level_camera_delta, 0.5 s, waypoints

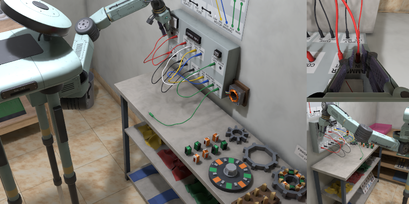R 83 939 1767, 29 94 18, -55 1 84, 18. Base. Camera 1223, 1 62 78, 100 -1 0

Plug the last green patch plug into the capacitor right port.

R470462467498486496521
